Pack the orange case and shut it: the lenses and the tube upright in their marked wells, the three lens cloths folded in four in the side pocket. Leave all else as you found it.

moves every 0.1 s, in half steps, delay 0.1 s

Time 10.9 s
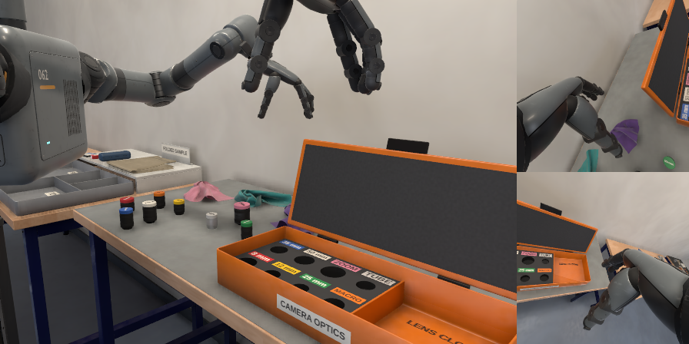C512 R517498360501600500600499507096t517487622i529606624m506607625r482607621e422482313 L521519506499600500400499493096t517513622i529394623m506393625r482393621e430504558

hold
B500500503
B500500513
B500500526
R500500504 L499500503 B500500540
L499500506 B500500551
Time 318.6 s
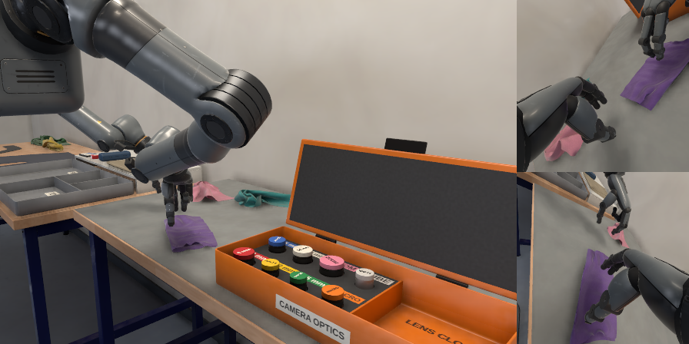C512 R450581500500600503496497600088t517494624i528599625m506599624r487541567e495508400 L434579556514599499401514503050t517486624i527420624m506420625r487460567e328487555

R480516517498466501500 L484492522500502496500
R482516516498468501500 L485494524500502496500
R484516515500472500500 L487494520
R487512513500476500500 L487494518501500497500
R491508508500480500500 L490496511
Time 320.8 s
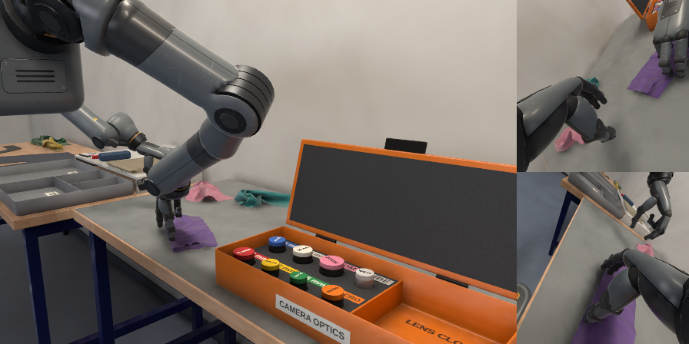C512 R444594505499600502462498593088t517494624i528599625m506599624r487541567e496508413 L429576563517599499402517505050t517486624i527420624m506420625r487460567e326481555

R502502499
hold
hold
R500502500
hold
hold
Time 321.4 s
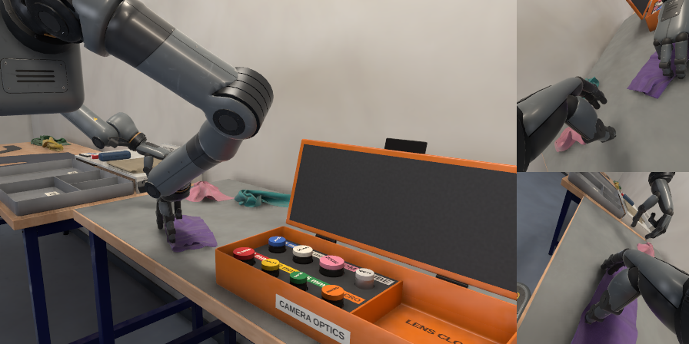C512 R445594505500600502462498593088t517494624i528599625m506599624r487541567e496508413 L429576563517599499402517505050t517486624i527420624m506420625r487460567e326481555

hold
Rt500505500i499494500m500494500
Rt500511500i499489500m500488500
Rt500511500i499488500m500488500
Rt500511500i499488500m500488500
Rt500511500i499488500m500488500
R500502500t500511500i499488500m500488500
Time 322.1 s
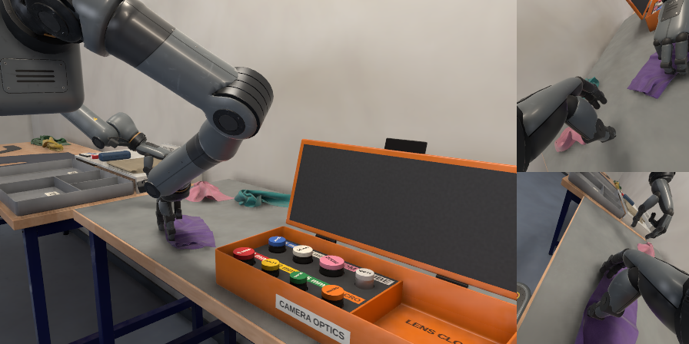C512 R445594505500600502462498593062t517505624i527584625m506584624r487541567e496508413 L429576563517599499402517505050t517486624i527420624m506420625r487460567e326481555

Rt500511500i499488500m500488500
Rt500511500i499488500m500488500
Rt501511500i499488500m500488500
Rt501511500i499488500m500488500
Rt501504500i499494500m500495500 L500500500499502498500
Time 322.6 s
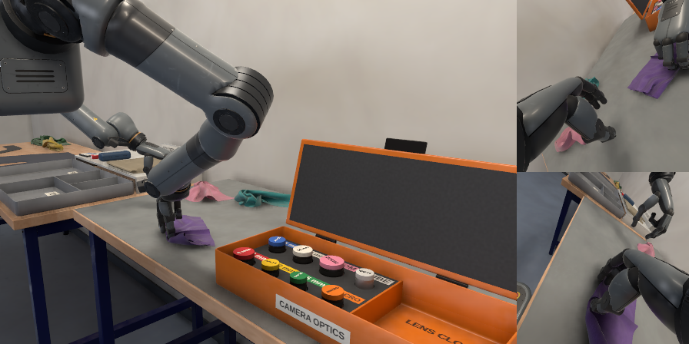C512 R445594505500600502462498593033t516515624i525565625m506565625r487541567e496508413 L429576563517599499402517505050t517486624i527420624m506420625r487460567e326481555

Rt501498500i500495500m500495500
Rt501507499i500497499m500498499 L499500503500500500500
Rt501512498i500495498m500496498r500500497
Rt501515498i500495498m500496498
Rr500500497
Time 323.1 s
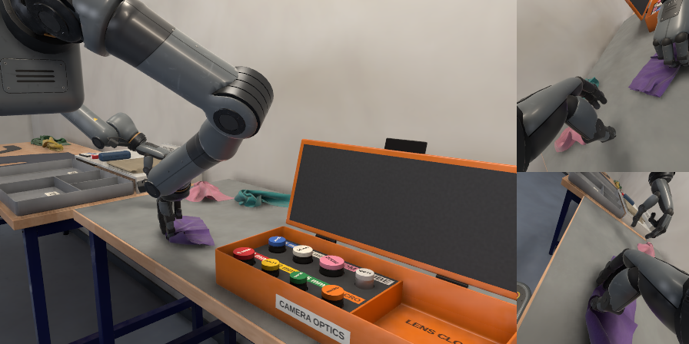C512 R445594505500600501462499593023t517518624i524557624m506559624r487541566e496508414 L429576563517598499402517505050t517486624i527420624m506420625r487460567e326481555

Rt501508499i500497500m500497500r500500497
Rt500506499i500497500m500497500r500500497
Ri500497500m500497500r500500497
Rt500506499i500497499m500497499r500500497
Ri500497500m500497500
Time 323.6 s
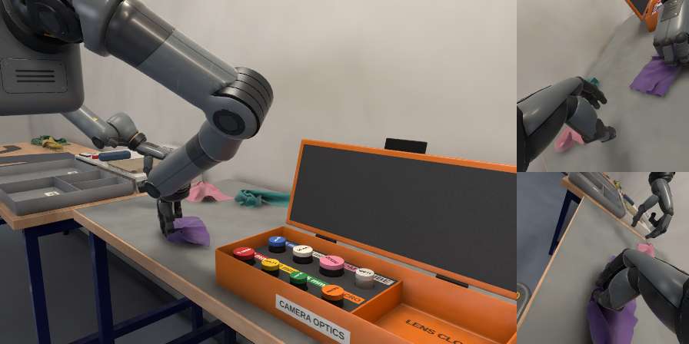C512 R445595505500600502462498593006t517531622i524552623m506554623r487541561e496508413 L429576563517598499402518505050t517486624i527420624m506420625r487460567e326481555

Ri500497500m500497500r500501497
Rt500504500i500497500m500497500
Ri500497499m500496499
Rt501505499i500496499m500496499r500501499
Rt501509498i499494499m500494498
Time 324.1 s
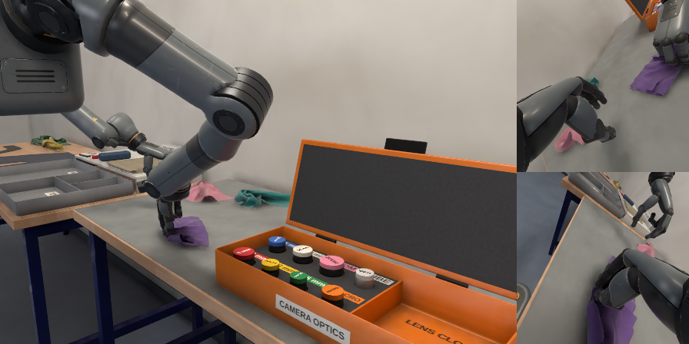C512 R445594505499600502462498593001t517533622i524550624m506551623r487542557e496508413 L429576563517598499402518505050t517486624i527420624m506420625r487460567e326481555

Ri499493498
Rt501510498m500494498
Rt501510497i499492497m500495498
hold
Rt501511497m500495498
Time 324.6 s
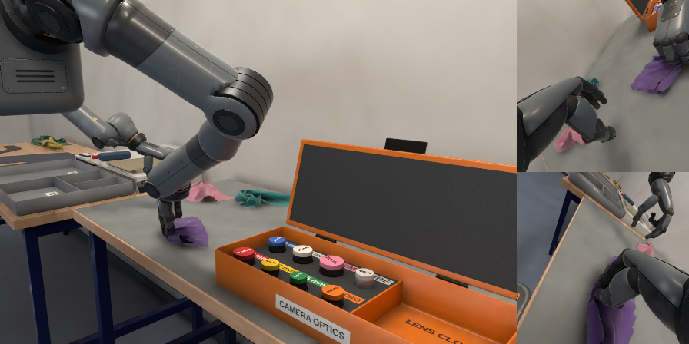C512 R445595505499600502462498593000t517534623i524550625m506548623r486542557e496508413 L429576563517598499402518505050t517486624i527420624m506420625r487460567e326481555

hold
Ri499492497m500495498
hold
R500500500t502512497i499491497m500494498
R500496500
R500492500t502513496m500494497
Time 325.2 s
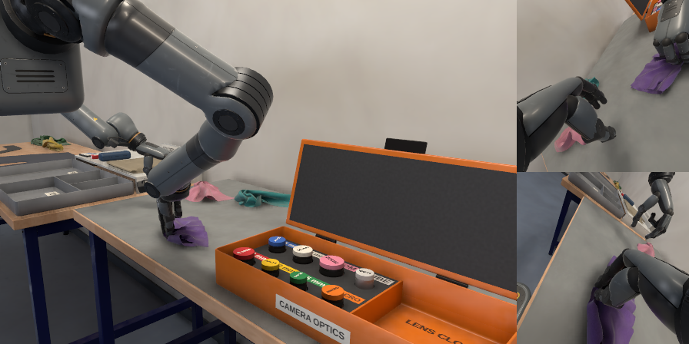C512 R445594505500600502462498593000t517533623i524549624m506547624r486542557e496508413 L429576563517598499402518505050t517486624i527420624m506420625r487460567e326481555

R500488500
R500482500
R500476500
R500474500
R500472500e513476506
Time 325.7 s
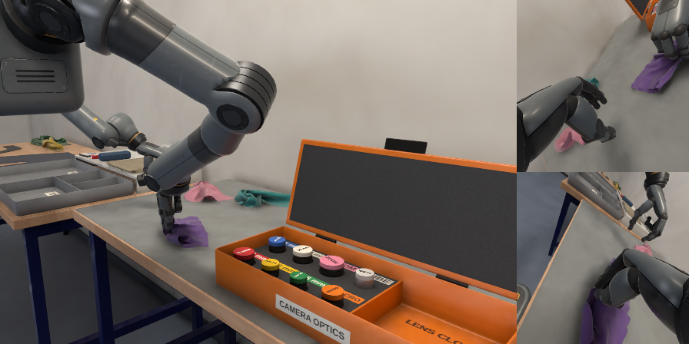C512 R445589505499600502462498593000t517533623i524549624m506547624r486542557e498505413 L429576563517598499402518505050t517486624i527420624m506420625r487460567e326481555

R503472501e514474507
R501472502498500501500e510478505
R502474499
R503472501
R503474501
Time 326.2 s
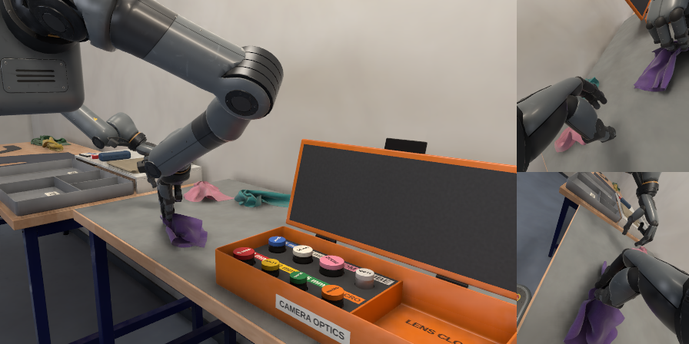C512 R445582505499600501462498593000t517533623i524549624m506547624r486542557e501499414 L429576563517598499402518505050t517486624i527420624m506420625r487460567e326481555

R501478502
R503482501
R503486501
R500490500
hold
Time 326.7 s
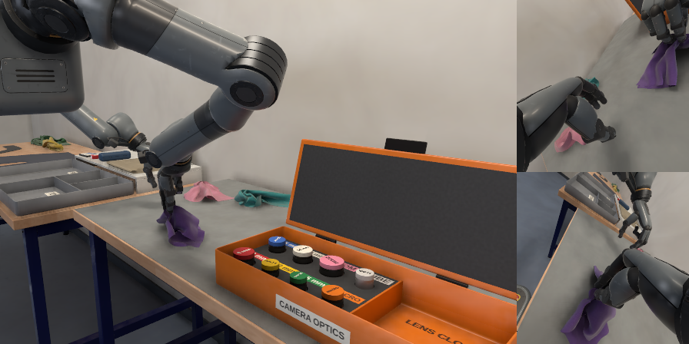C512 R446577505499600501462498593000t517533623i524549624m506547624r486542557e502496414 L429576563517598499402518505050t517486624i527420624m506420625r487460567e326481555

R500498500
hold
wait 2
R501504497
R502508496
R504512495
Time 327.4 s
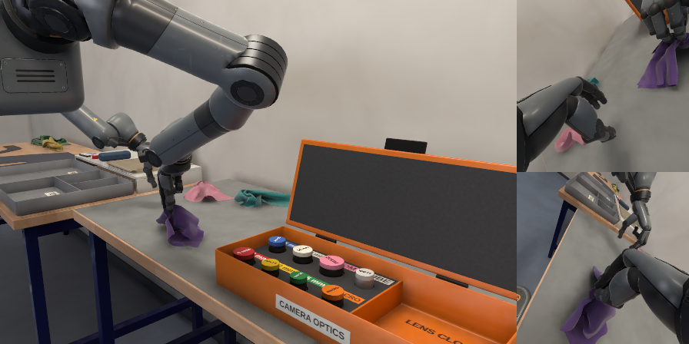C512 R446577505499600501462498593000t517533623i524549624m506547624r486542557e502496413 L429576563517598499402518505050t517486624i527420624m506420625r487460567e326481555

R506516494
R506522491
R508526490
R507526488
R509526487503500501500
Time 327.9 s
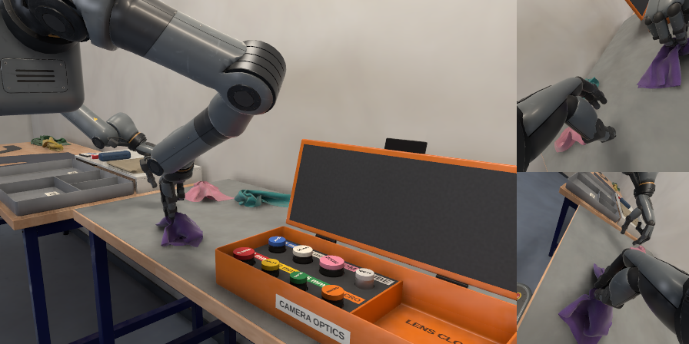C512 R447583503499600501462498593000t517533623i524549624m506547624r486542557e501499411 L429576563517598499402518505050t517486624i527420624m506420625r487460567e326481555

R510526486503498501500
R510524486506498501500
R509524485507498503500
R508524483507498503500
R507520486507498503500
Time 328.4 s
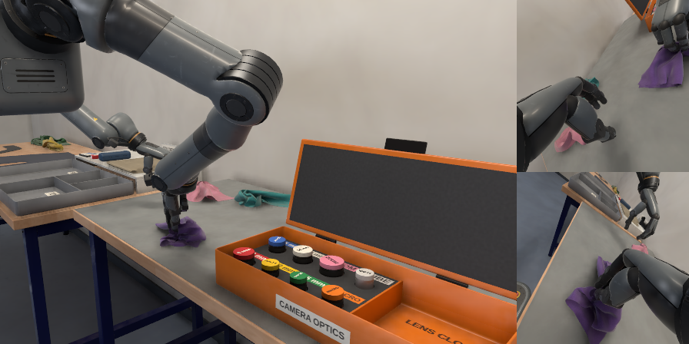C512 R450590500498600505461494592000t517533623i524549624m506547624r486542557e499503405 L429576563517598499402518505050t517486624i527420624m506420625r487460567e326481555

R507518488506498501500
R506514491504498502500
R504510495
R502506496
hold
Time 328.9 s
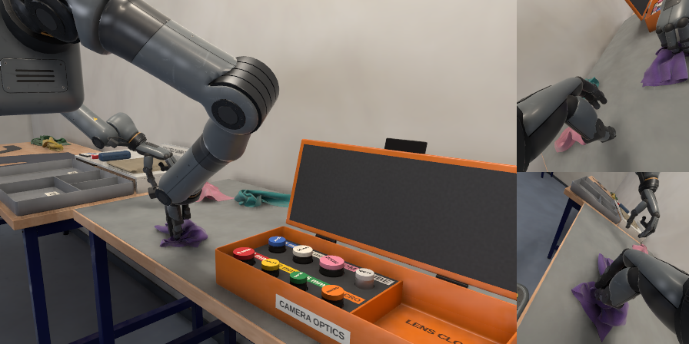C512 R451593497496600509460490591000t516533623i524549624m506547624r486542557e497505402 L429576563517598499402518505050t517486624i527420624m506420625r487460567e326481555

hold
hold
R502500499t501510497i500495498m500498498
R502500496t501499499i501510502m500511501r500499504
R502500496t500487500i502522501m500525501r500500507
R502500496t500482501i502525501m500529501r500498509
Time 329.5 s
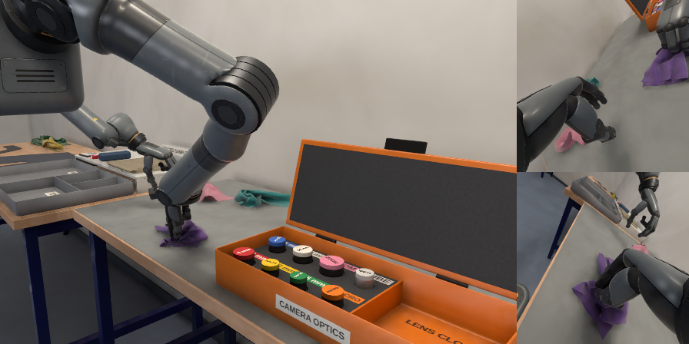C512 R452593497496600509460490591008t517532622i524557626m506557624r487542560e498504401 L429576563517598499402518505050t517486624i527420624m506420625r487460567e326481555

R501498497t500483501i502519499
R501498497t500488501i501511499
R501498497t500492500
R502498496t500494500
R502500496
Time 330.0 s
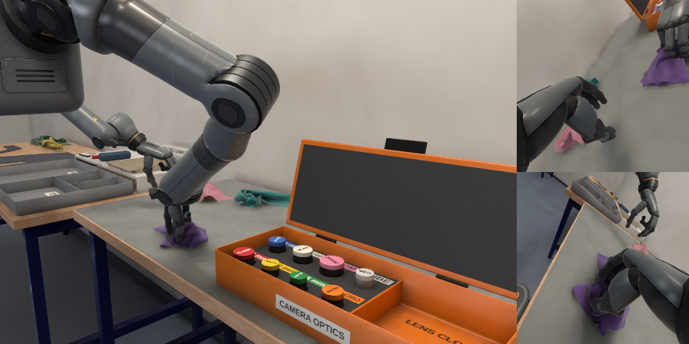C512 R452593496496600509460490591047t517514624i526577625m506578625r487540566e498504401 L429576563517598499402518505050t517486624i527420624m506420625r487460567e326481555

R502500496t500498500
Rt500500499
Rt500501500
Rt500504500i500498500m500498500
Rt500509500i500496500m500496499r500500498
Rt501513499i500494499m500494498r500500497
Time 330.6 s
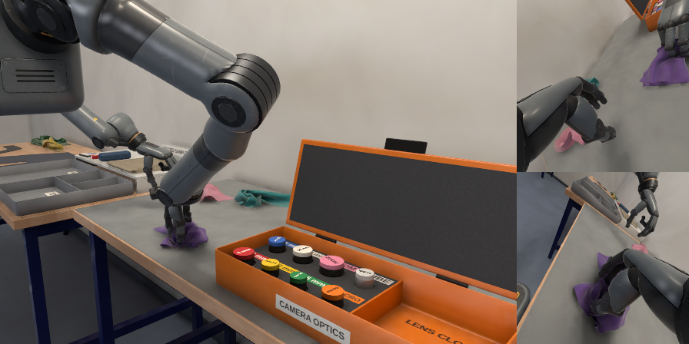C512 R452593495496600509460490591046t517514623i526576625m506577625r487540566e498504400 L429576563517598499402518505050t517486624i527420624m506420625r487460567e326481555

R500496500t501509499m500495499
R500488500t500504500i500497500r500500497
R501478497r500500497
R502468496t499499500i500499500
R504460502t500499500i500499500m500499500r500501499
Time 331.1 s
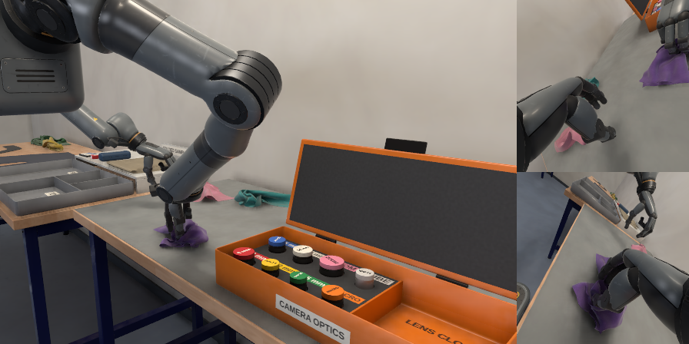C512 R452591495496600509460490591031t517524623i526571624m506571624r487540562e499502399 L429576563517598499402517505050t517486624i527420624m506420625r487460567e326481555

R506454513t500493500i501506500m500505501r500500506
R510456527t500492501i501507501m500506501r500500506
R508474523m500506501
hold
Rt500499500i500501500
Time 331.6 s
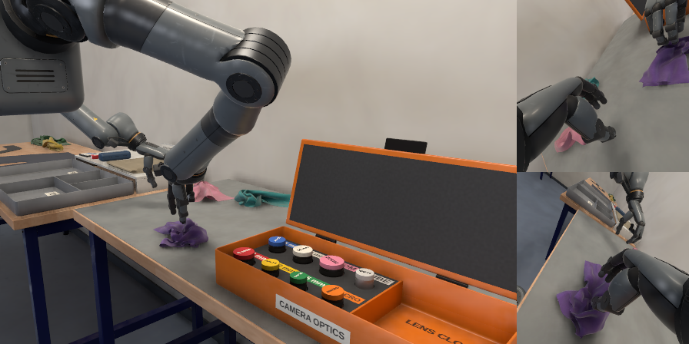C512 R454580499496600509460490591044t517516624i526577625m506577625r487540567e502494403 L429576563517598499402517505050t517486624i527420624m506420625r487460567e326481555

Rt500501500i500499500m500499500 Lm500501500
R497500499t500502500 L504500495500502500500t500499500
R495500503501498497500 L509502492501508502500t500494499i500503500m500503499r500500499
R491500508502496496500 L515504486499514503500t500497500m500503500r500499500
R488502510503494493500 L521506482499518503500t500496500i500502500
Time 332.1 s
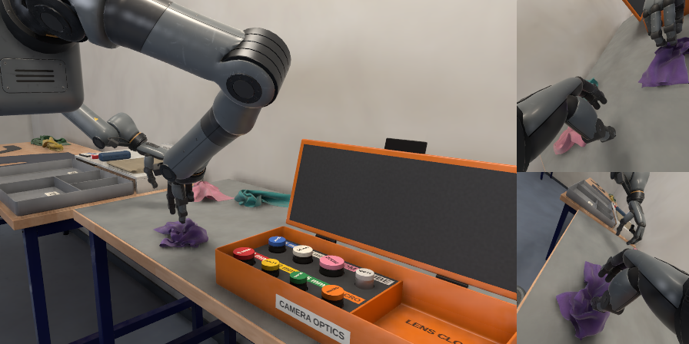C512 R453580500497600509459490591042t517517624i526576625m506576625r487540567e502495403 L430577562517599499402517509045t517483624i526421624m506422624r487460566e330479557

R484502512503492493500 L528508473500524504500t500491499i500505500m500505500r500500498
R480502513503490491500 L532510465502530506500t500498500i500501500m500501500r500501500
R478502514503490491500 L535510466502532506500t500502500
R479502516503490491500 L535510466500534507500m500498500r500500502
R479502516503490491500 L534510464500534507500
